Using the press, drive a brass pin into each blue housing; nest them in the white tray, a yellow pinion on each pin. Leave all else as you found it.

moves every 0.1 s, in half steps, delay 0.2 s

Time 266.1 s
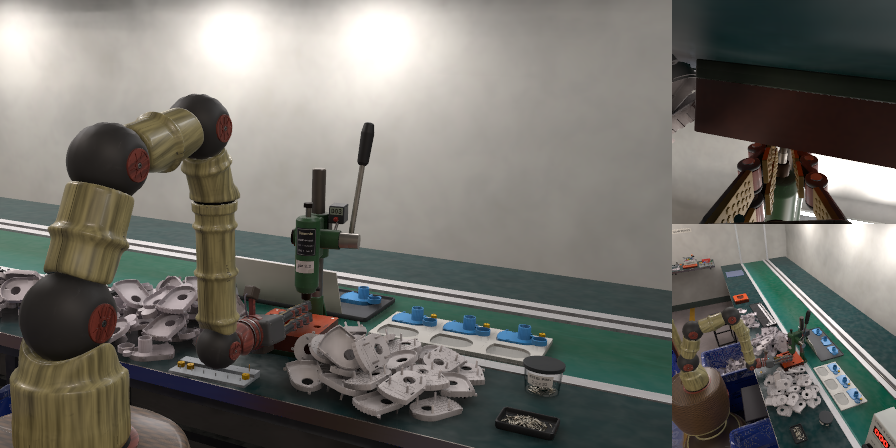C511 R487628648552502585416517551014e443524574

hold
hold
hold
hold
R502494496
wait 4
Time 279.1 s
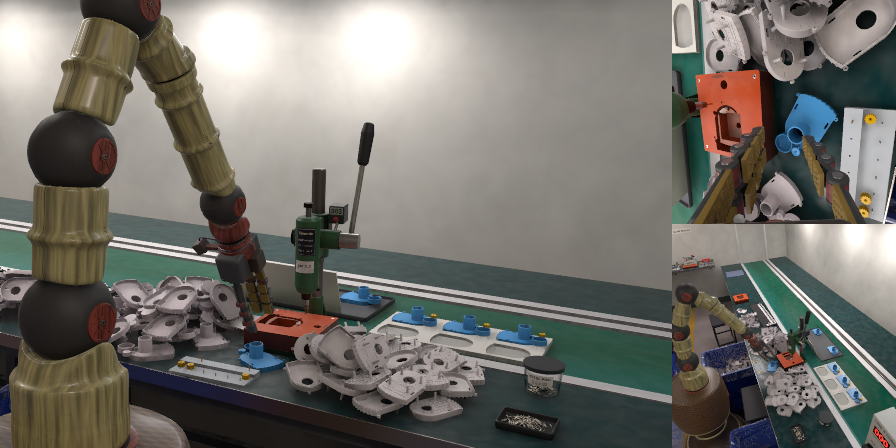C511 R466620620518590541480544413044e424479531

R507494499478436479500
R506494500478434479500
R506494500478434482500
R507496499479434484500
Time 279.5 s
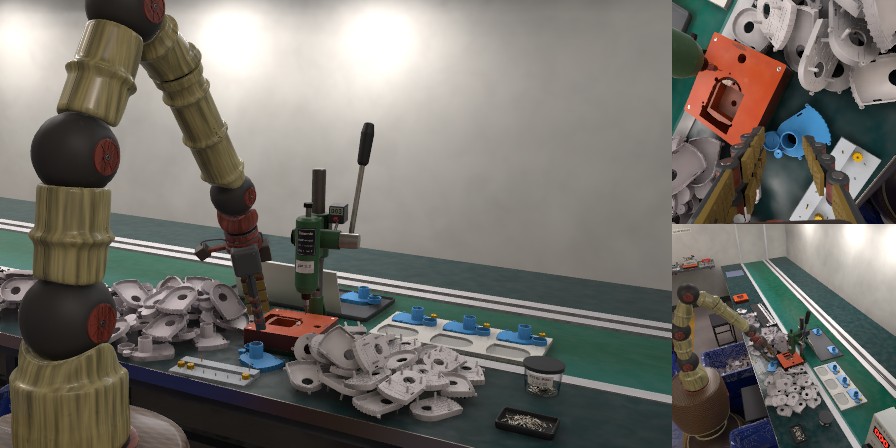C511 R467619621515593533527529408044e425479533

R507496499481432485500
R507496499482432487500
R506498500483430491500
R506500500486430494500
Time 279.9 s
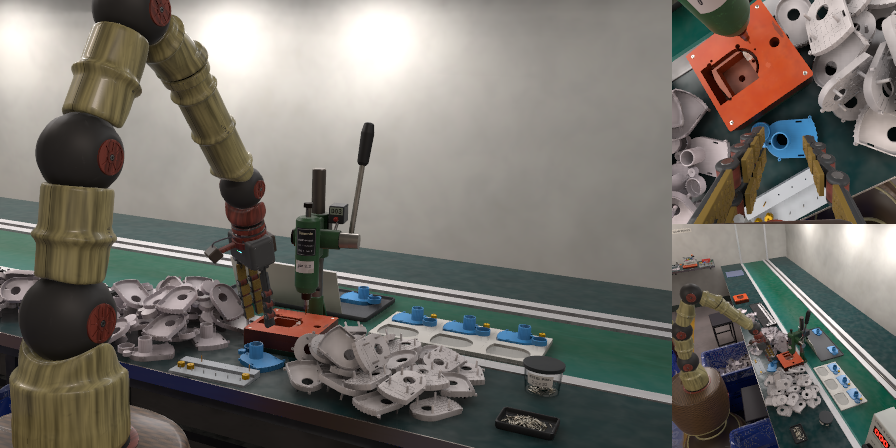C511 R468619621511596526569511429044e427480536

R507500499487430495500
R507500499489430497500
R506500500492428500500
R506502500494428503500
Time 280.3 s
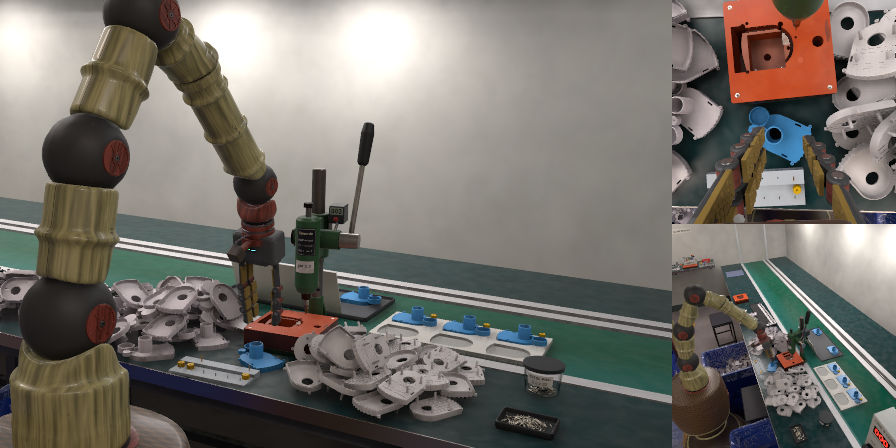C511 R469620621503598520595503470044e430482540

R507502499497428506500
R506502500501428507500
R504504499504428510500
R506504500507428510500
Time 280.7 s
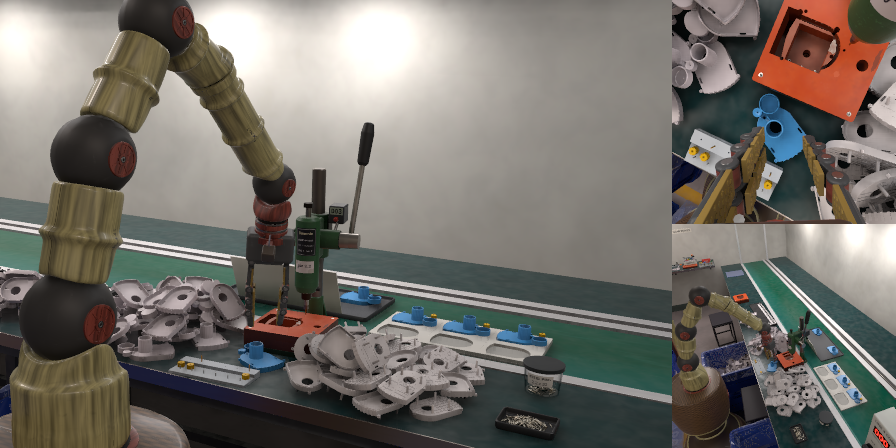C511 R470621622491598516598506520044e435484543

R506506500511428512500
R506506500514430515500
R504506499518432516500
R504506502521434516500
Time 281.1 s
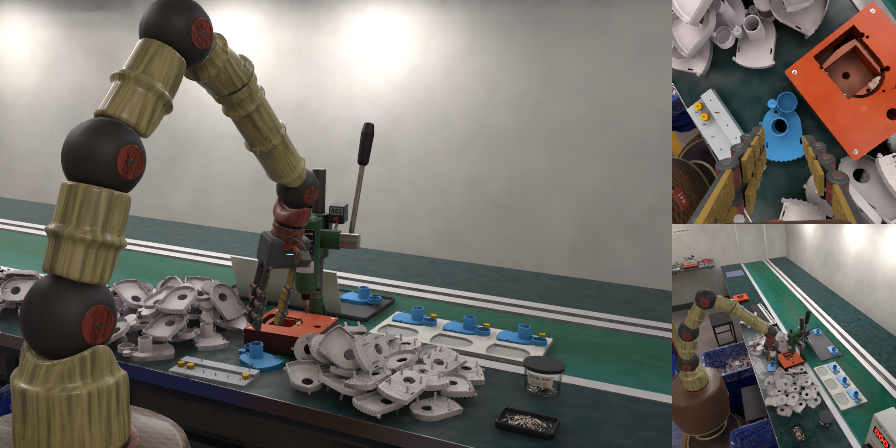C511 R471622622476596513576510565044e442488548

R503506500522438515500
R503506500522446512500
R501504499518460511500
R501500499512474508500
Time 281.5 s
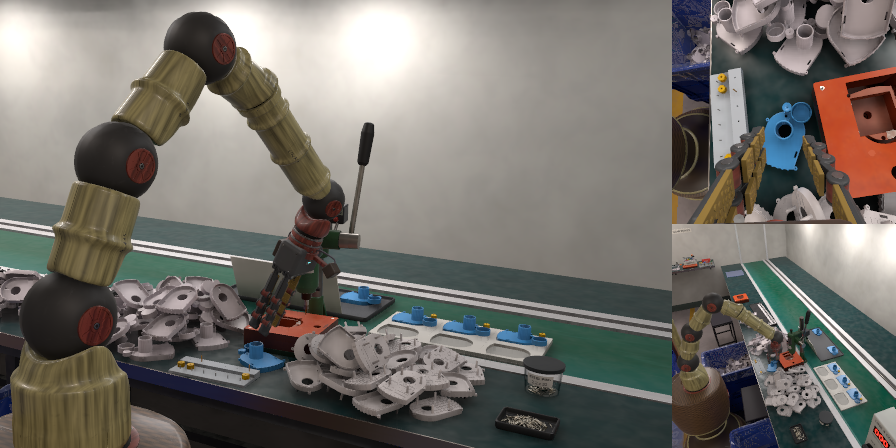C511 R472624623460591513540505591044e449493552

R500498497507486505500
hold
R499498499
hold
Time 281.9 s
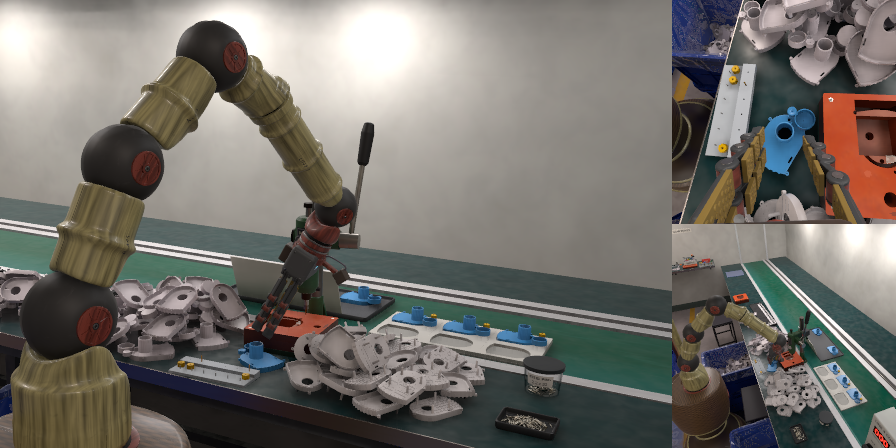C511 R473624623455588513528500596044e452495553

hold
hold
R490512501
R480530505
R473544506
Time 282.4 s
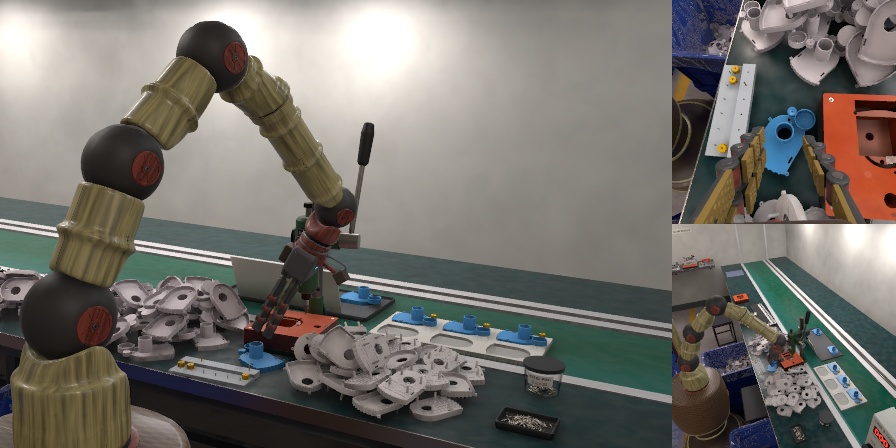C511 R472625623455589513529500596044e452495553

R474546507501500499500
R477538505
R483526502
R492512500
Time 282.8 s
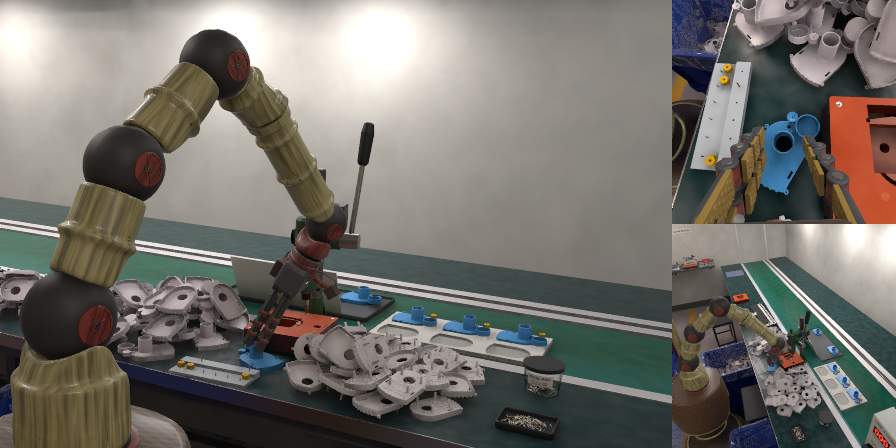C511 R467635625456589513528500596044e452499558

hold
hold
R499496499500500500472
hold
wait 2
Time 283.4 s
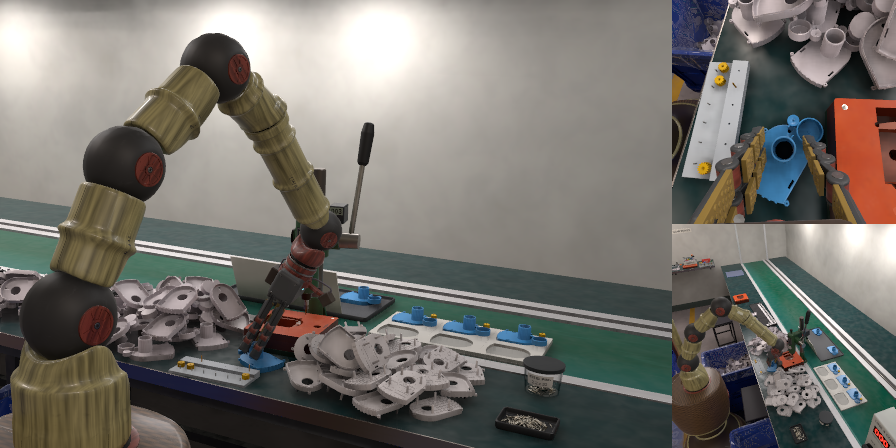C511 R466636625456589513529500596044e452499559

hold
hold
hold
hold
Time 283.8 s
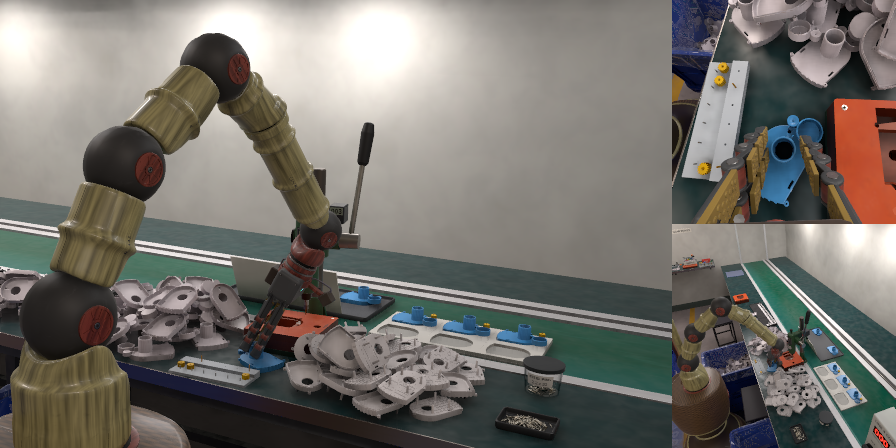C511 R466636625456589513529500596029e452499559

hold
hold
hold
hold
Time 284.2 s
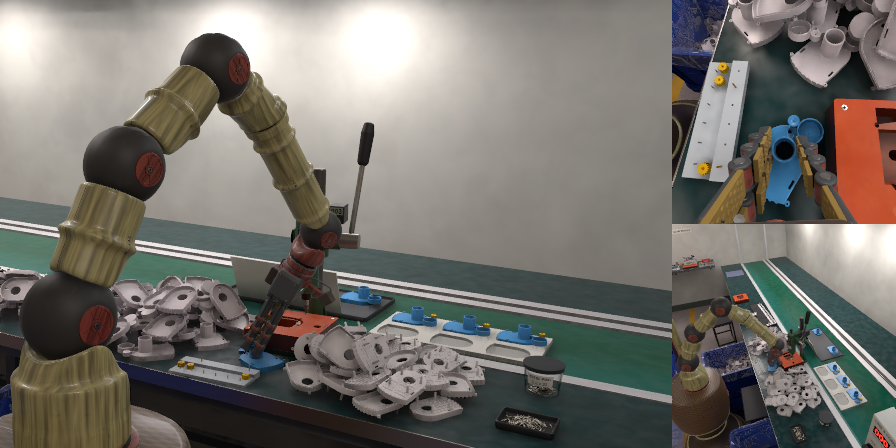C511 R466636625456589513529500596028e452499559

R499474499
R497450494497504500500
R492428486486522497500
R486424473472540496500
R483438467463552493500
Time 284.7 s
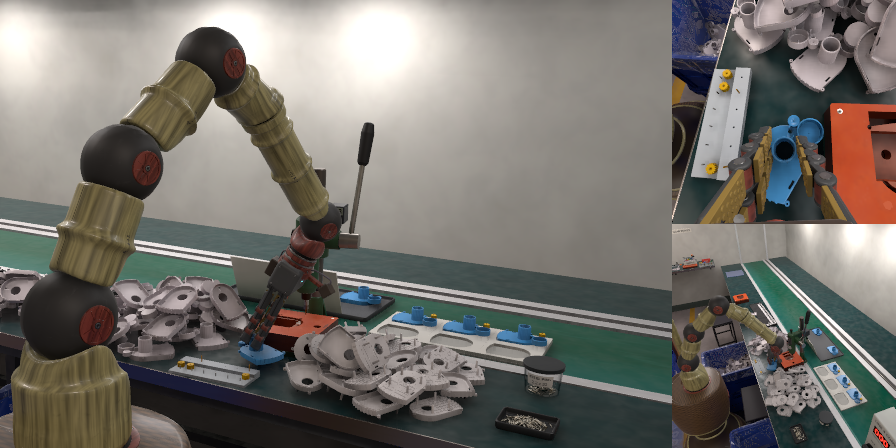C511 R465629624457589513534503594028e449495554

R480460464461558493500
R480474464462562491500
R482476465462564489500
R486474470465564486500
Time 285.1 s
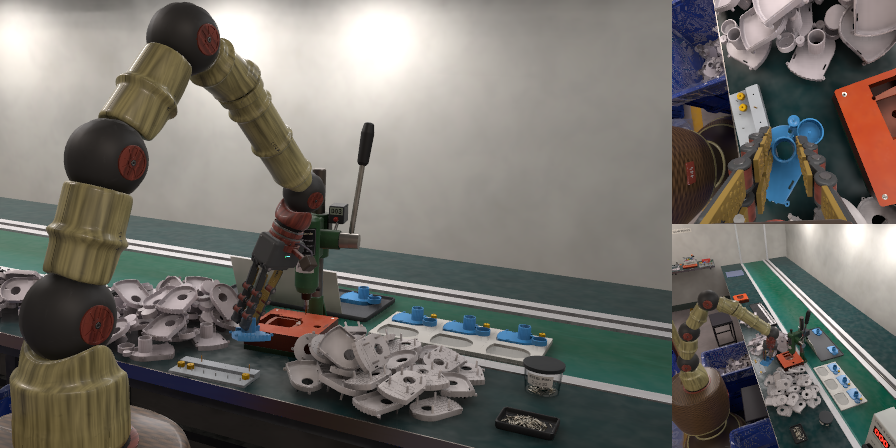C511 R461620617465594505568522570028e440488548

R485476478467564485500
R491476487470566482500
R494478497473566479500
R501476507478568477500
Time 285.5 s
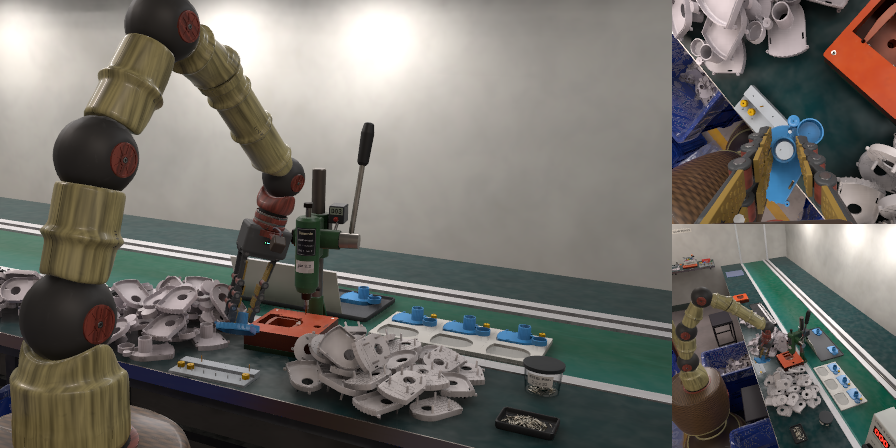C511 R458615613477597495595524521028e434484544

R504478516481568477500
R509480524484568474500
R512482530487568471500
R513480534491568470500
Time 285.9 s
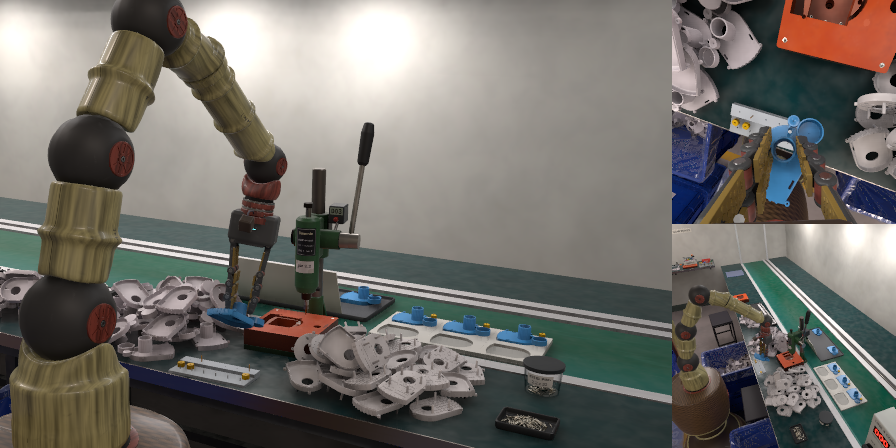C511 R459611616488599491597509478028e430484545

R511478536494568470500
R513482540501566469500
R512488546506566468500
R510498558516562464500
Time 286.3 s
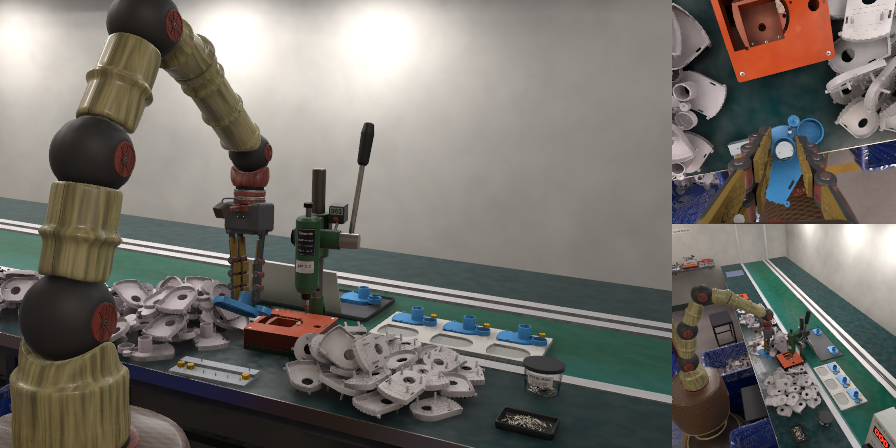C511 R462608624504599487576489436028e427485549

R511510571526556460500
R511526585537548458500
R512536592543540458500
R521544584541530468500
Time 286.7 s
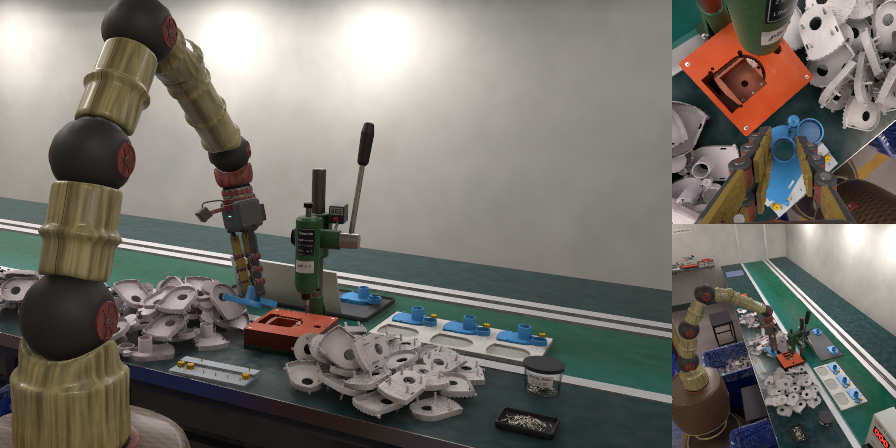C511 R464610638527596496541485410028e423487555

R531546569533522477500
R537540540522512488500
R532528517
R520510501
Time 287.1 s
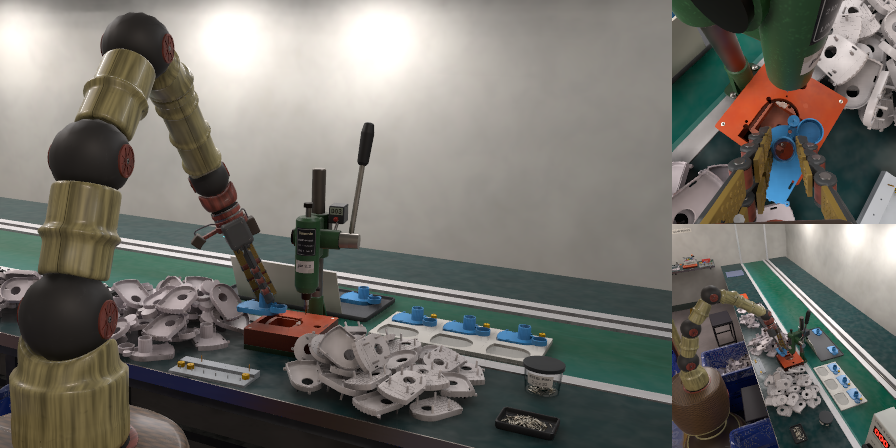C511 R470621653545589511523500403028e422494564

Re508500520
R502498496
Re502502520
hold
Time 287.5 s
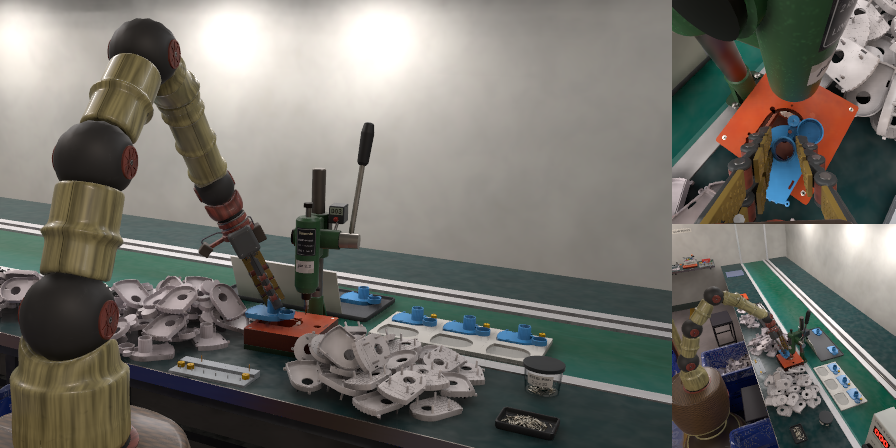C511 R472621653545589512523501403028e423494565

R501496499
hold
R507498499499500501500
R517506501498500504500
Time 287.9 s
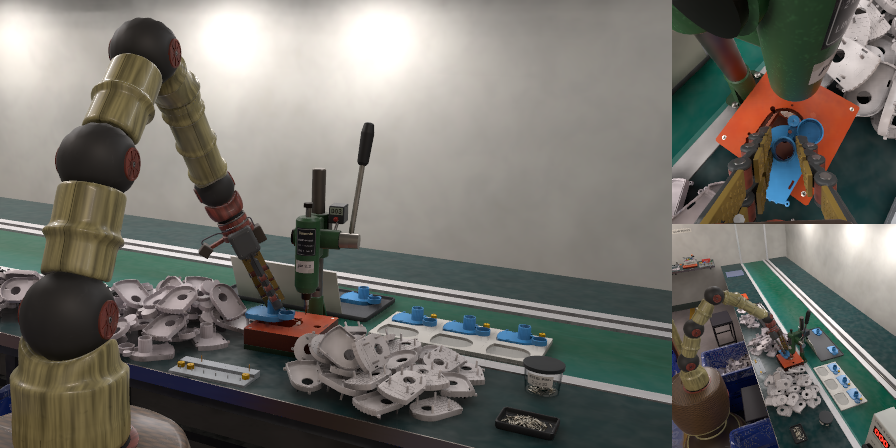C511 R472622653545589511523501403028e423494566

R527510502498502507500
R531510504500502508500
R528506504500500506500
R522504504
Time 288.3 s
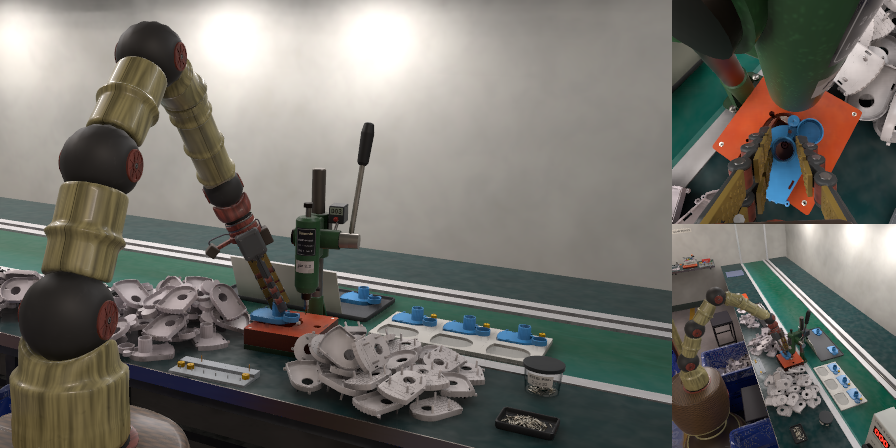C511 R476624654541591510522500403028e427496568

R517500501
R513502499
R508502500501500499500
R501506499502500496500
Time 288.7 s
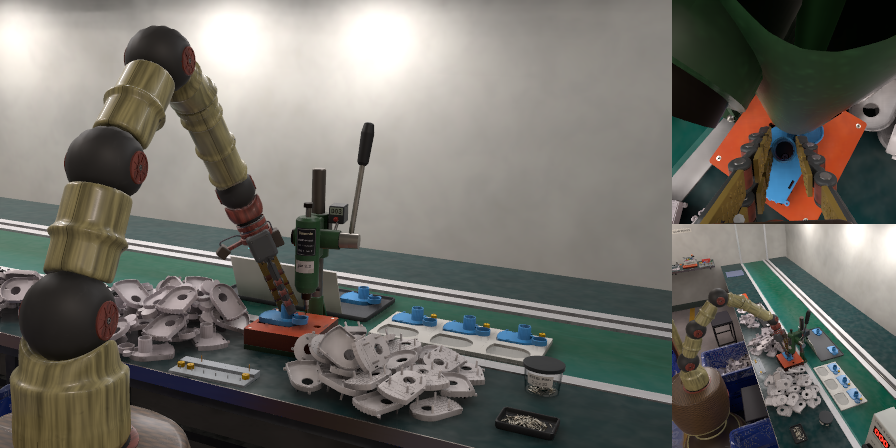C511 R480625655540591510523501403028e429497569

R499506499502500493500
R497506497503500492500
R497504497
hold
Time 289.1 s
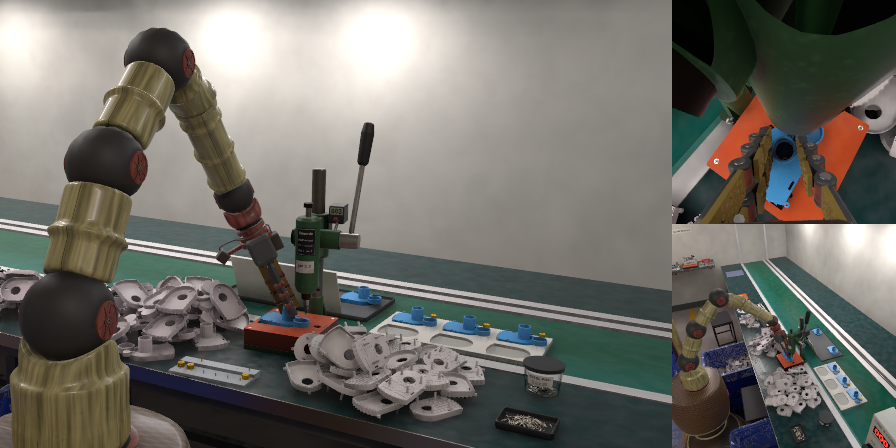C511 R480627655544589511523501403028e428498570

R500498497500500500500
hold
hold
R501498499500500500510
R501498499500500500508
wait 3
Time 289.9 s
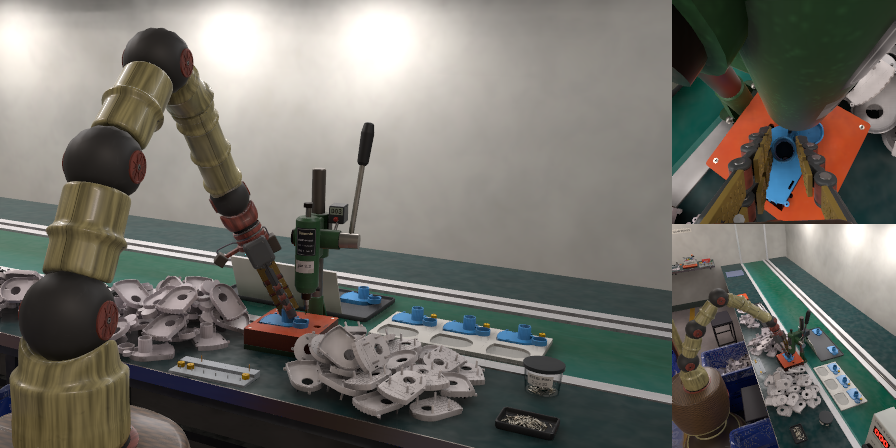C511 R480627655545589512523501403028e428498570

hold
hold
hold
hold
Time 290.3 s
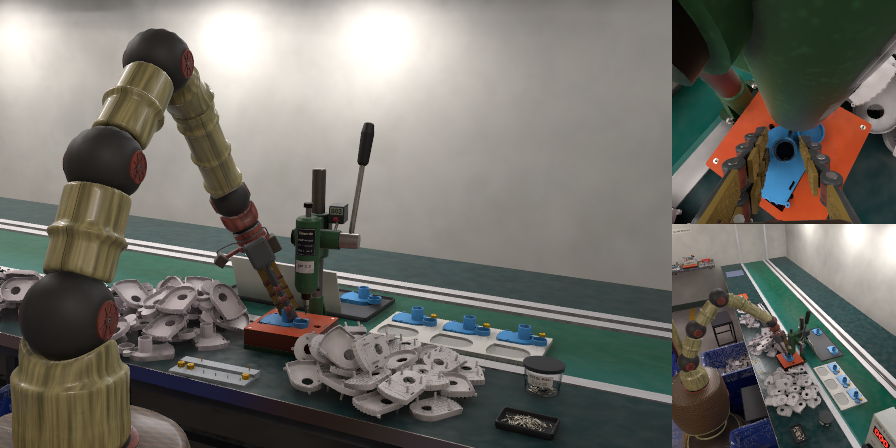C511 R480627655545589512523501403036e428498570

R492480494
R483460491499500501540
R475436491500498503540
R471422489502498509540
R472406490505494520540
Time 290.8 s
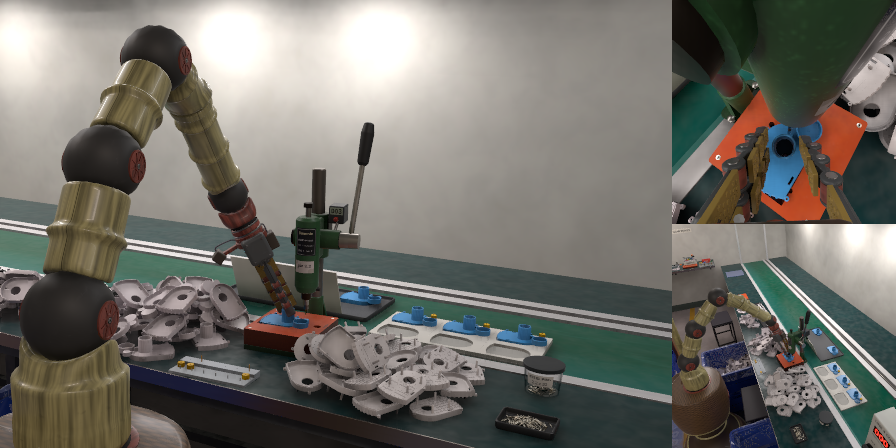C511 R477622654544589511523501403036e426494566

R475396491506492527540
R480388494507492531540
R482388492507492531540
R490386490509496530540
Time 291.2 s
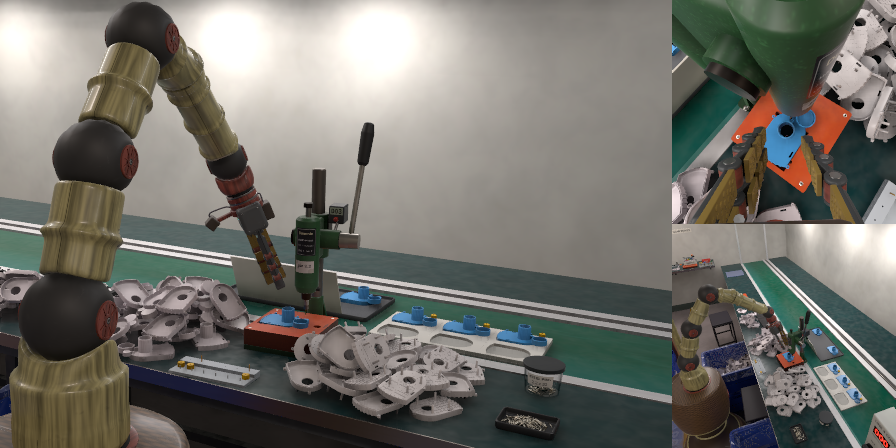C511 R472604653532593517527508404049e425486552

R502386482506500527533
R517388474503504521500
R528392471501508518500
R540396466499512514500
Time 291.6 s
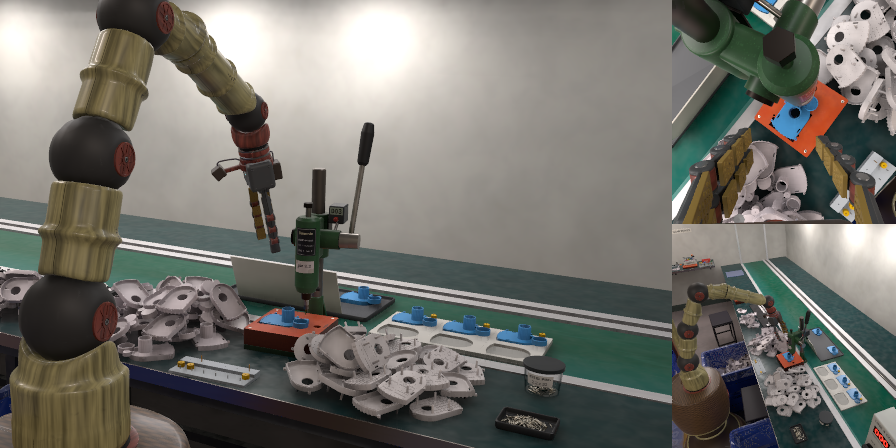C511 R470581650513597522527518405084e425480541

R548400464497514511500
R552400462497516508500
R551402464497518508500
R551402464498518507500
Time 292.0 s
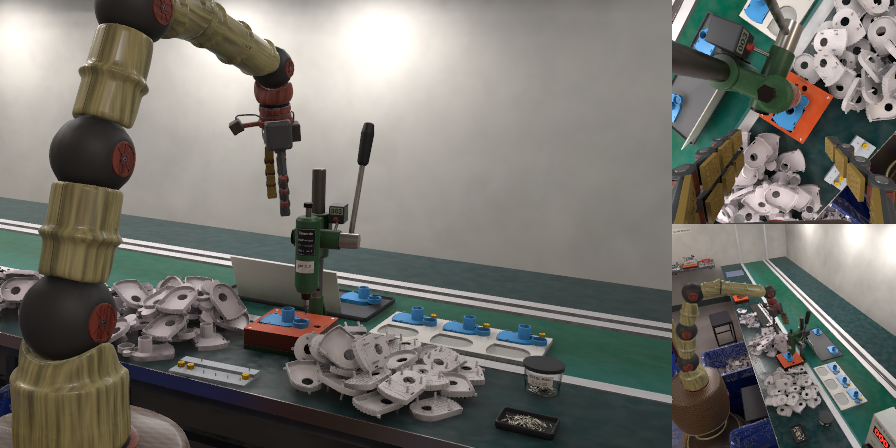C511 R478561644506598521517520404095e427479536

R554406464500516508500
R562408473502516511500
R571412483508518514500
R581422499516518518500
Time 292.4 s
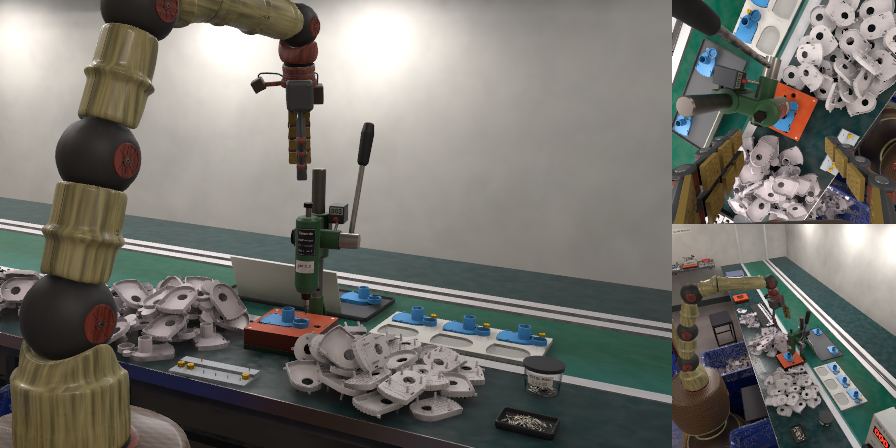C511 R490539637502598521503521402095e431479535

R587434512523516519500
R592450529532512522500
R595464543537508523500
R589480549539506521500
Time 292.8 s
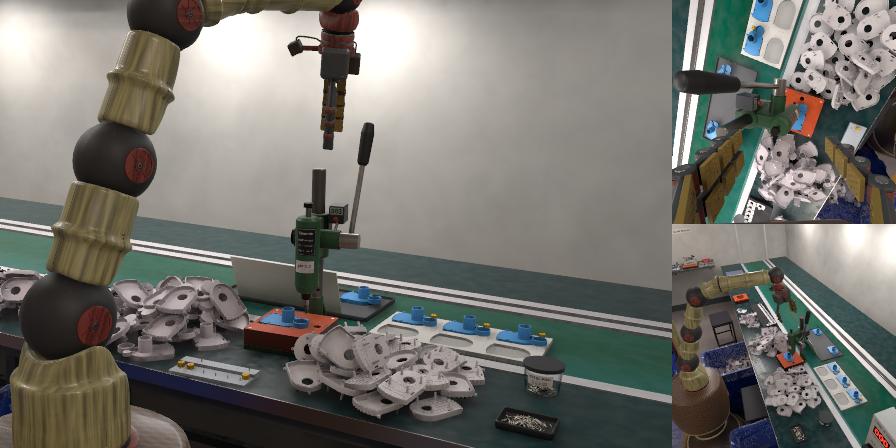C511 R507525639491593536489535407095e443483539

R577490548536502518500
R555496539529500514500
R534500528521500508500
R514498515511500503500
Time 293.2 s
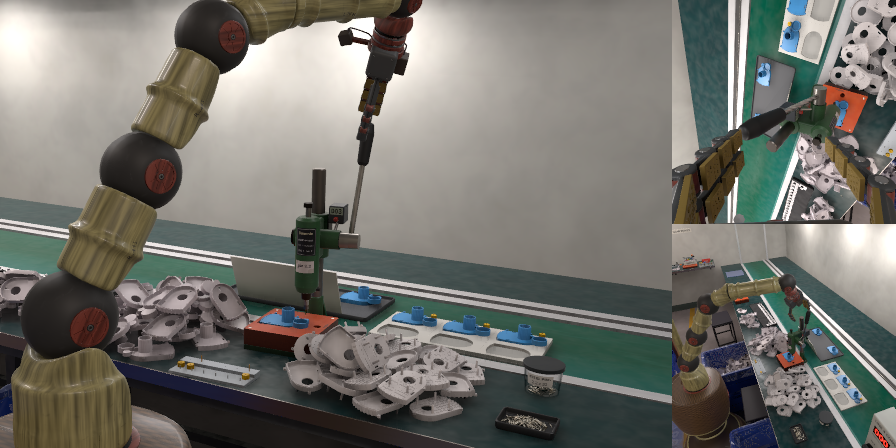C511 R523523648480580556482553417095e458491544

hold
hold
hold
hold
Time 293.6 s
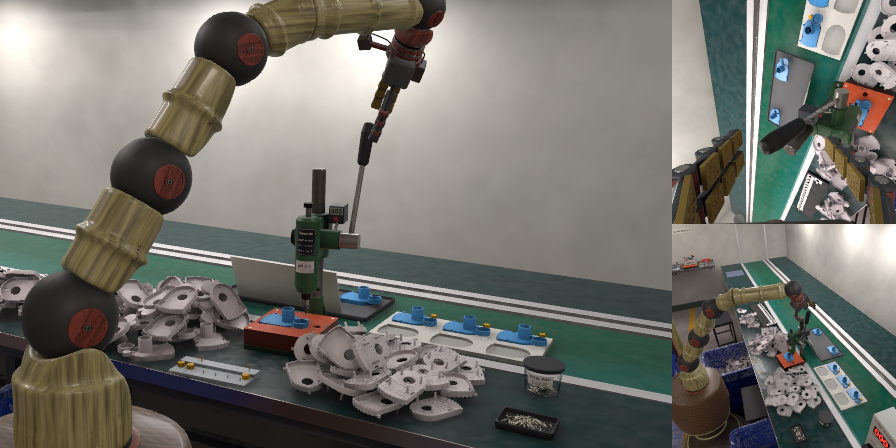C511 R525523650479577560481557420095e460492544

hold
hold
R493498501
hold
